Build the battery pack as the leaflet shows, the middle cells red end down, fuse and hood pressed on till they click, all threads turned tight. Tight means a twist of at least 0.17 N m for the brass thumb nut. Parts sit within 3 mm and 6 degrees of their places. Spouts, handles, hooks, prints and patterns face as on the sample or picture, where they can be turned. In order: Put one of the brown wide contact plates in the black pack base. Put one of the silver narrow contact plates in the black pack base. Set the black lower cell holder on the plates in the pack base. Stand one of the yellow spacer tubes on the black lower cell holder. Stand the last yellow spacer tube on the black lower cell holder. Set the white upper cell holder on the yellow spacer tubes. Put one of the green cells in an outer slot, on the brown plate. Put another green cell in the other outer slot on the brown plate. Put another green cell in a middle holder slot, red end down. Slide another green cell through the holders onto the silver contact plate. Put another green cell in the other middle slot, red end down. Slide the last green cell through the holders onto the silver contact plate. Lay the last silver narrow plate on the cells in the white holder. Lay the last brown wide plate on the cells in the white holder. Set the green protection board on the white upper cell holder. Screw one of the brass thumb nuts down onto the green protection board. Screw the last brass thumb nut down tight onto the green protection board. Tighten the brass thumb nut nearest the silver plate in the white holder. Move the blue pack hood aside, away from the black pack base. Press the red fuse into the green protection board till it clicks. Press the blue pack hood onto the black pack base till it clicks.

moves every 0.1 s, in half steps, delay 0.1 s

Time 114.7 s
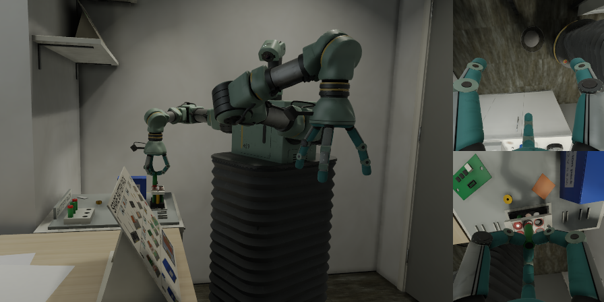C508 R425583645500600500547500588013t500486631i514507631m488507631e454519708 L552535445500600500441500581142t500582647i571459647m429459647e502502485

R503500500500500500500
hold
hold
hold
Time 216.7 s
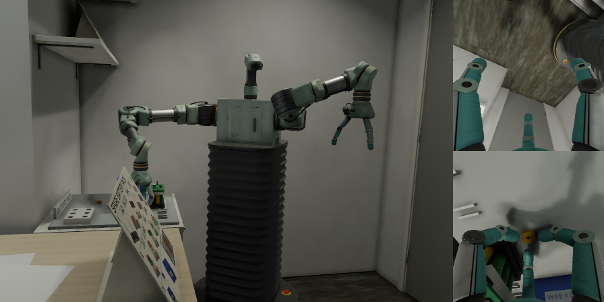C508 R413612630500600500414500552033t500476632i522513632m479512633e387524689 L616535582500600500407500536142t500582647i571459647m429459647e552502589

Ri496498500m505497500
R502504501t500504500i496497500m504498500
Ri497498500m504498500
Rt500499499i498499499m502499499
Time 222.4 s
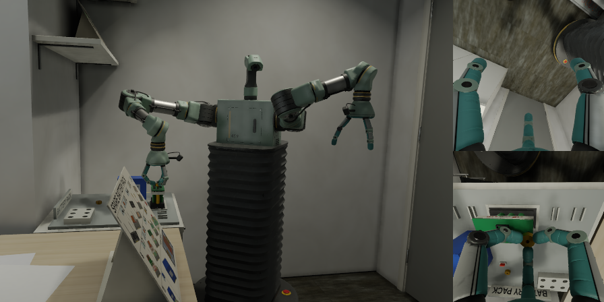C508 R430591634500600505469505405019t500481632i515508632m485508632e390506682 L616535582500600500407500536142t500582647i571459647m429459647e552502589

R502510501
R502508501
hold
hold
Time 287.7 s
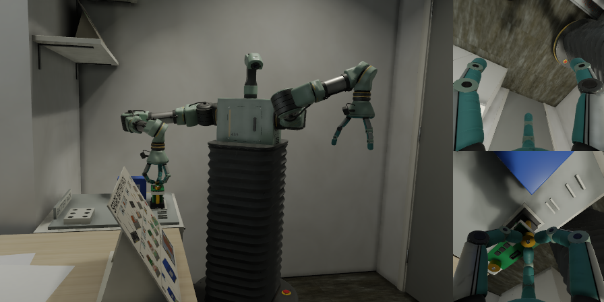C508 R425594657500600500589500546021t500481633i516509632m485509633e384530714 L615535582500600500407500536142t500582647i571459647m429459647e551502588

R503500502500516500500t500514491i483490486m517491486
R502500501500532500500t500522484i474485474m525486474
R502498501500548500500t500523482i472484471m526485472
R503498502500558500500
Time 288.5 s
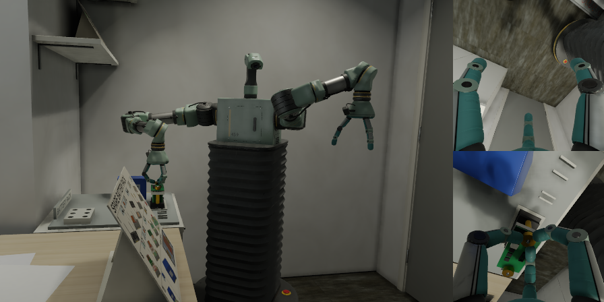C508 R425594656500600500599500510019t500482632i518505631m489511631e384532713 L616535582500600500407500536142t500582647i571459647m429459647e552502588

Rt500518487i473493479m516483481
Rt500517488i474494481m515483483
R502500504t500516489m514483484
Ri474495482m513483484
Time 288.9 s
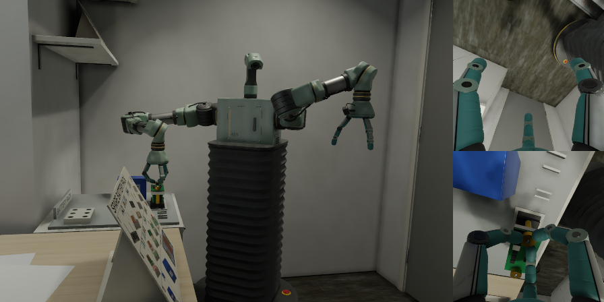C508 R425594656500600500600500496019t500482632i518505631m489511631e384532713 L616535582500600500407500536142t500582647i571459647m429459647e551502588

Rt500512492i481493487m512489489
R502498504t500504498i492499497m504495497
Rt500499500i501500500m499500500
Rt500498500i502501500m498501500
Rt500497500i503502500m497502500
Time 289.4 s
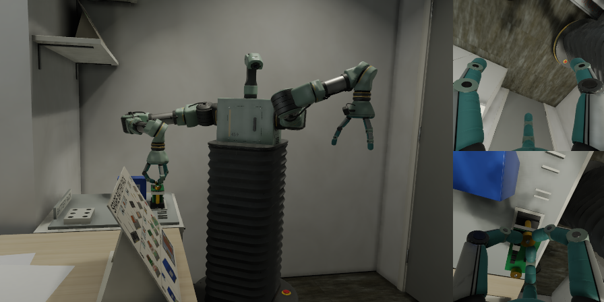C508 R425594657500600500600500495020t500481632i518504632m488511631e384532713 L616535582500600500407500536142t500582647i571459647m429459647e551502588

R502498501t500496500i504503500m496502500
Rt500496500i502504501m494501501
Rt500498500i500504501m494500501
Ri499504501
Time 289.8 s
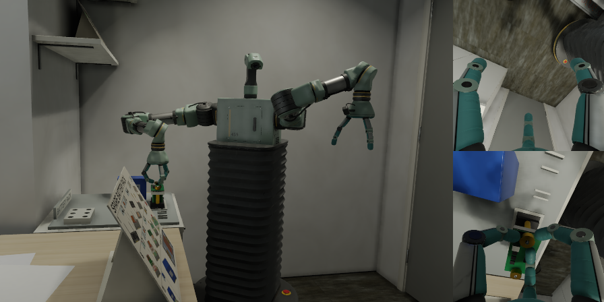C508 R425594657500600500600500494030t500476632i521509632m482513632e384532714 L616535582500600500407500536142t500582647i571459647m429459647e551502588

hold
Ri500502500m499499500
R502486501500494500500t500502500i499501500
R503466500500486500500
R504452495500464500500
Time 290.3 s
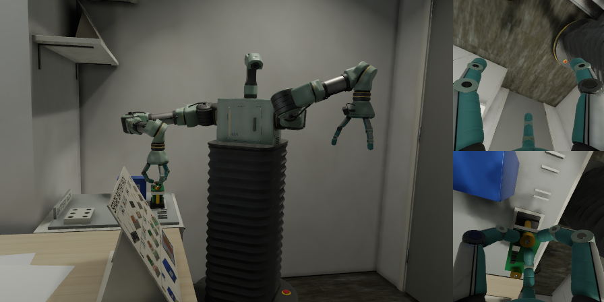C508 R425594657500600500600500495031t500476632i520511633m480512632e384532713 L616535582500600500407500536142t500582647i571459647m429459647e551502588

R504454491500436500500
R504466485500408500500
R506482482500388500500
R506492479500378500500e501480468
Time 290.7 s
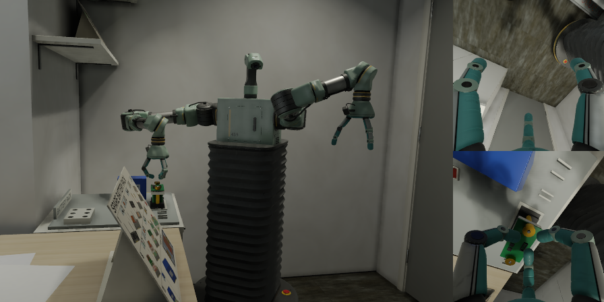C508 R426588655500600500597500523030t500478632i520512632m480512632e384529712 L616535582500600500407500536142t500582647i571459647m429459647e551502588

R506498479500374500500
R506500479500374500500
R506500479500374500500
R506500479500372500500
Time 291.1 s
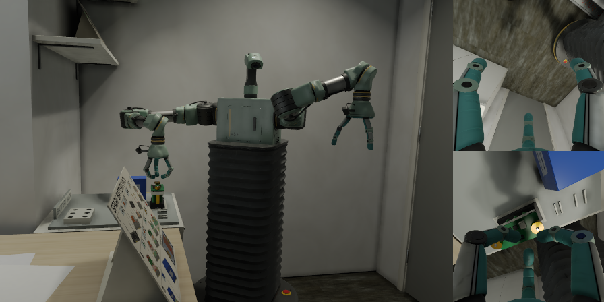C508 R426587652500600500563500578030t500478632i520512632m480512632e384526708 L616535582500600500407500536142t500582647i571459647m429459647e551502588

R506500479500372500500
R507500480500372500500
R506500479500372500500
R507498478500372500500
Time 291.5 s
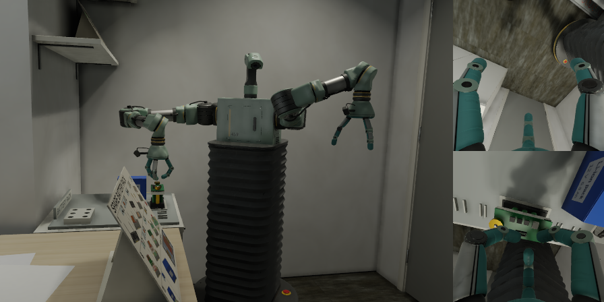C508 R427587648500600501498499600030t500478632i520512632m480512632e384524704 L616535582500600500407500536142t500582647i571459647m429459647e551502588

R506498479500372500500
R507498480500372500500
R506500479498372499500
R506500479498372499500
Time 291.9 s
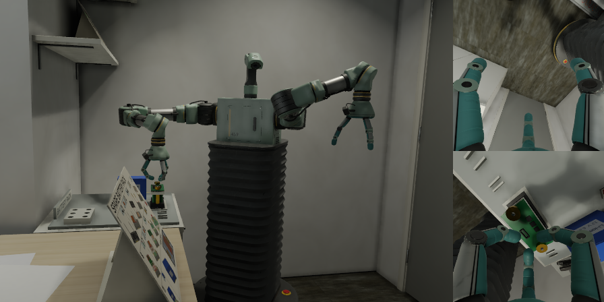C508 R428588645500600501434499575030t500478632i520512632m480512632e384522699 L616535582500600500407500536142t500582647i571459647m429459647e551502588

R506500479500372500500
R506500479500372500500e504476471
R506498479500374500500
R506498479500374500500
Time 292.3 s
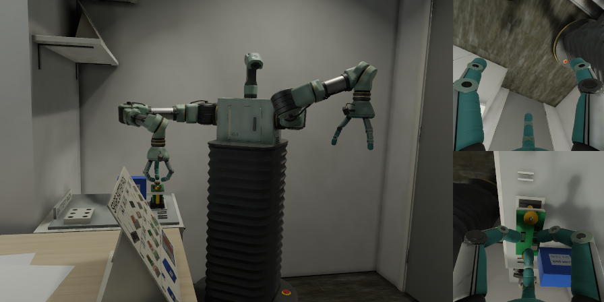C508 R428588641500600500401500516030t500478632i520512632m480512632e385519696 L616535582500600500407500536142t500582647i571459647m429459647e552502588

R507500480500374500500
R506500479500372500500
R506500479500372500500
R506500479500378500500
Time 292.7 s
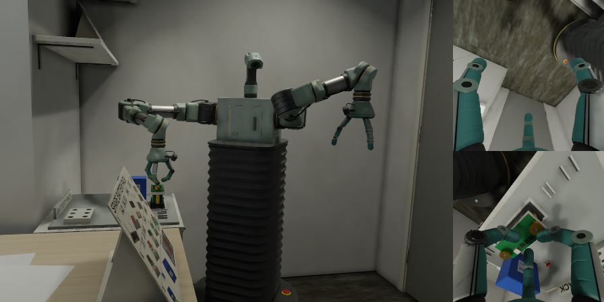C508 R429588637500600500419500442030t500478632i520512632m480512632e386515690 L616535582500600500407500536142t500582647i571459647m429459647e551502588

R504504481500388500500
R505510486500406500500
R504516491500430500500
R502520494500454500500
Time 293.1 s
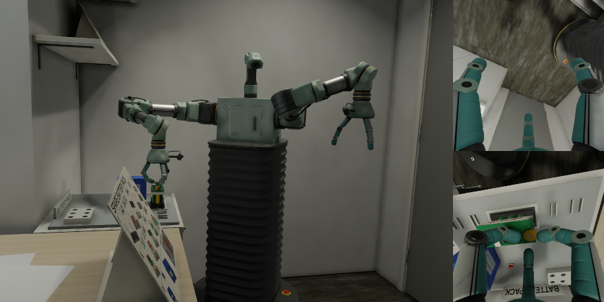C508 R430589634500600500460500408030t500478632i520512632m480512632e387513688 L616535582500600500407500536142t500582647i571459647m429459647e551502588

R501522498
R502520501
R502514501
R502508501
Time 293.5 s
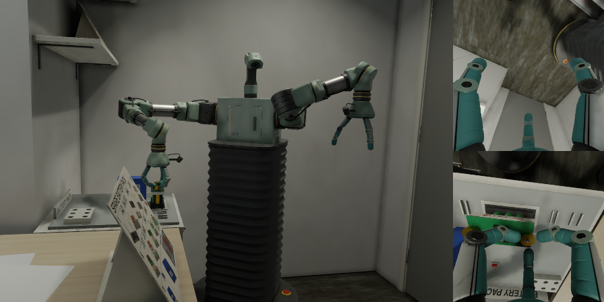C508 R430593634500600501480500402030t500478632i520512632m480512632e388514686 L616535582500600500407500536142t500582647i571459647m429459647e551502588

hold
hold
hold
hold
hold
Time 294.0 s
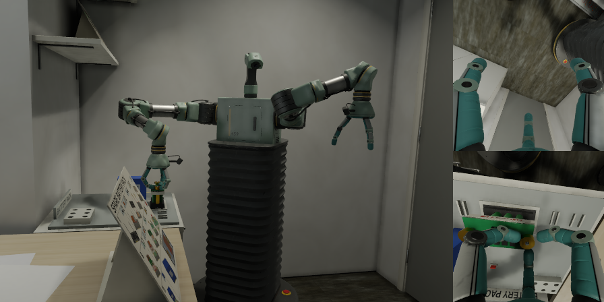C508 R430594634500600500479500402030t500478632i520512632m480512632e388515686 L616535582500600500407500536142t500582647i571459647m429459647e551502588

hold
R500498503
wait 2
R500498503498548499500t500504500i496497500m504498500
R499498502498596499500
R499498502498638499500i496497500m504497500
R499498502500652500500t500502499i495497497m505497497
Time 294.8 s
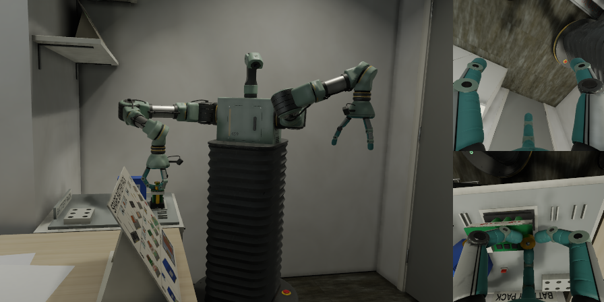C508 R430594634500600500453500412023t500481632i517509633m483511632e387516687 L616535582500600500407500536142t500582647i571459647m429459647e551502588

R500498503500656500500t500512492i483491487m516490487
R500498503500658500500t500520485i475486475m525485476
R502498504500660500500t500520485i474487475m524485476
R501496506500660500500t500516489i478489481m521487482
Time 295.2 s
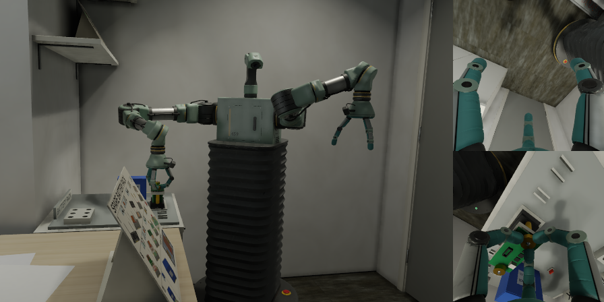C508 R430595634500600500401500487019t500483631i515508631m485510631e387522688 L616535582500600500407500536142t500582647i571459647m429459647e552502588

R501496506500660500500t500512492i482491486m517489487
R501496506500660500500m516489487
R502498504500658500500
R505498504500658500500t500513491i481491485m517488486
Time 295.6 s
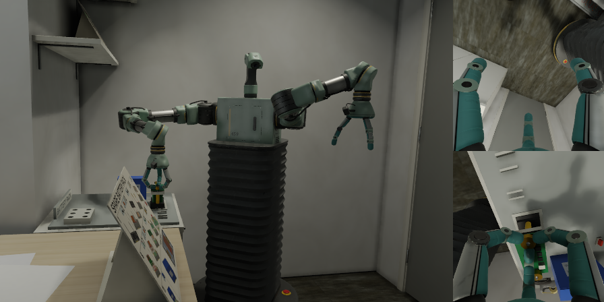C508 R429594634500600500419501559019t500482631i515507632m485510631e387526690 L616535582500600500407500536142t500582647i571459647m429459647e552502588

R505496504500658500500t500512491i482492486m515489487e503528500
R505496504500660500500t500511492i483493487m515489488
R505496504500660500500
R504496501500660500500i484493488m514490489
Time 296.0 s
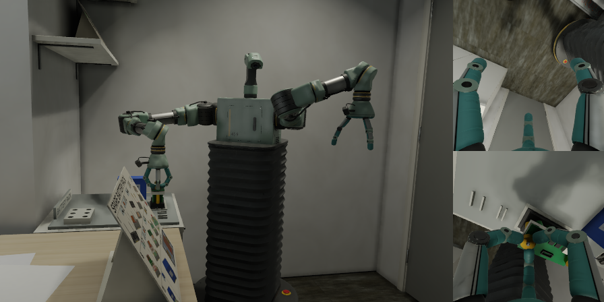C508 R430595634500600499492501600019t500482631i515507632m485510631e387530690 L616535582500600500407500536142t500582647i571459647m429459647e552502588

R504496501500658500500
R504496501500658500500
R503496500500660500500t500510493i483494488m513489489
R503496500500660500500m512489490
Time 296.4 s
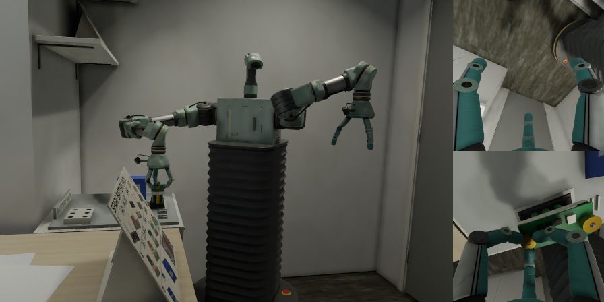C508 R430594634500600500570500571019t500482631i516506632m486511631e388535691 L616535582500600500407500536142t500582647i571459647m429459647e552502588

R503496500500660500500i482496488
R503496500500660500500m511487490
R503496500500660500500
R501498498500652500500i480499488m510485489
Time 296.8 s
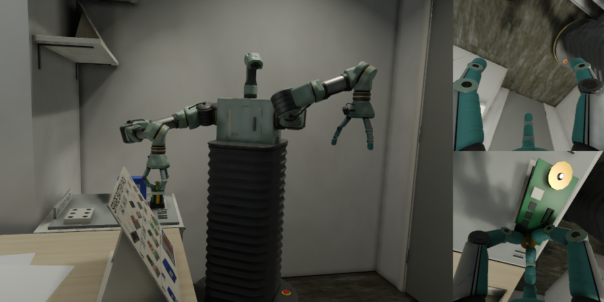C508 R430594634500600500600500493020t500482631i517504631m488513631e389541691 L616535582500600500407500536142t500582647i571459647m429459647e552502588

R501498498500612500500
R500498500500566500500t500512492m507482489
Ri483501490m506480489
Ri484503491m505479489
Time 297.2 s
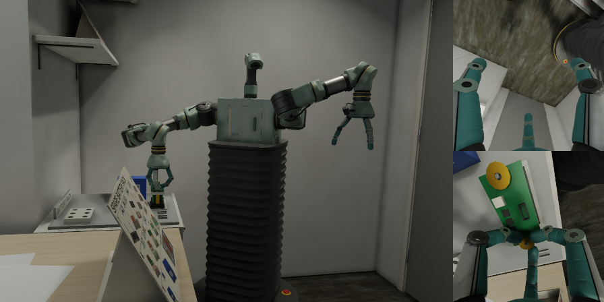C508 R430595634500600500579500439019t500481632i515503630m489515631e391547691 L616535582500600500407500536142t500582647i571459647m429459647e551502588

Rt500511493i484504492m504479490
Ri485505493m503478490
Rt500516489i479501487m509475484
Rt500518486i477500484m512473480
R498498499499514502500
R498498499499534502500i477501484m512472479
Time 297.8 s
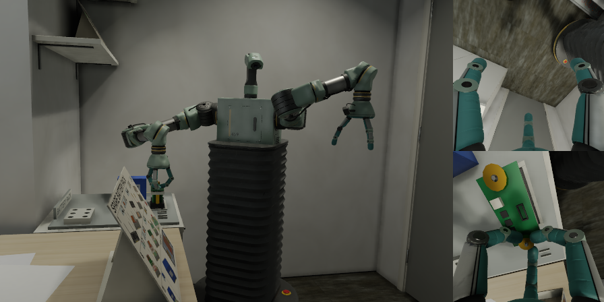C508 R430594634500600500578500438019t500481632i514503630m489515631e391547691 L616535582500600500407500536142t500582647i571459647m429459647e551502588

R498498499499544502500i477501485m511471480
Rt501517487i478502486m510471480
R498496499500520500500t501516488i478504487m509471481
Ri479505488m508471482
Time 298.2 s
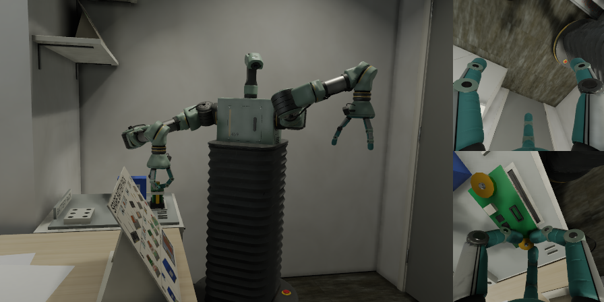C508 R430594634500600500566500424018t500481632i514503630m489515631e391548691 L616535582500600500407500536142t500582647i571459647m429459647e551502588

hold
Ri480506489m508472483
Rt500512492i484503492m507478488
Rt500504498i495500498m504493497
Rt500499500i501500500m499500500
R498496499t500498500i502501500m498501500
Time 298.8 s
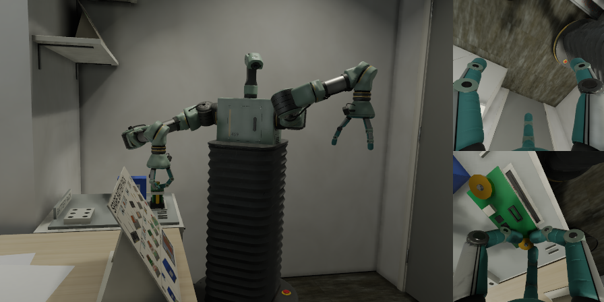C508 R430594634500600500564500423019t500481632i514503631m489515631e391548691 L616535582500600500407500536142t500582647i571459647m429459647e551502588

Rt500497500i503502500m496502500
Rt500496499i503503499m495502500
Rt500496500i504506501m494499501
Rt500498500i503507501m495497501
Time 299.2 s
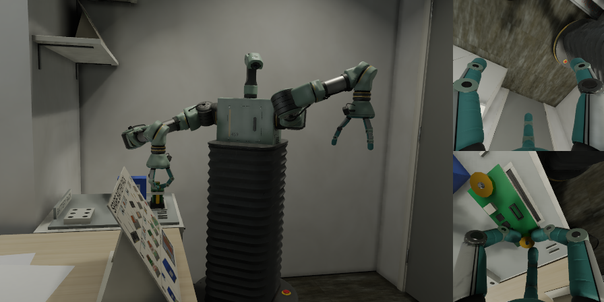C508 R430594633500600500563500423027t500477632i518505630m485517631e391548691 L616535582500600500407500536142t500582647i571459647m429459647e551502588

Rt500500501i502505502m496496501
R500496503i501503501
hold
Rm499499500
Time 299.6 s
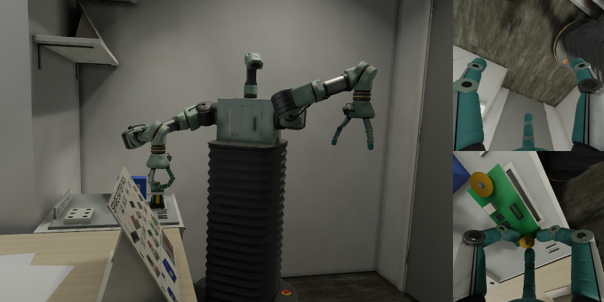C508 R430594634500600500564500423031t500476633i520511632m481513632e391548691 L616535582500600500407500536142t500582647i571459647m429459647e552502588

R500494503t500496500i503503500m495501500
R498476506500498500500t500490502i511507505m488506505
R493456510500492500500t500487509i515509513m484509513
R475446524500480500500t500477513i520511512m480511512
R455450541500464500500i516509508m484509508
